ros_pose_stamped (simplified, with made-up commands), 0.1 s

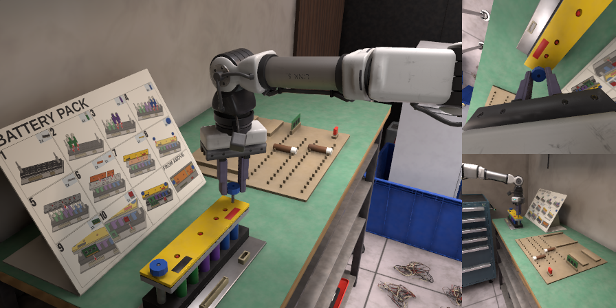R 710 245 119, 1 0 -100, 77 64 1, 26. Base. Camera 445 924 557, 33 -83 -45, -93 -37 0
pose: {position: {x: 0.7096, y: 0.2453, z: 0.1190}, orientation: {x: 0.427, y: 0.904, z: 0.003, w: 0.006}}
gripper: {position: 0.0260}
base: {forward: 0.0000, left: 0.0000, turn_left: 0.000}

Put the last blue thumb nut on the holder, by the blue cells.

pose: {position: {x: 0.7087, y: 0.2449, z: 0.1150}, orientation: {x: 0.427, y: 0.904, z: 0.003, w: 0.006}}
gripper: {position: 0.0171}
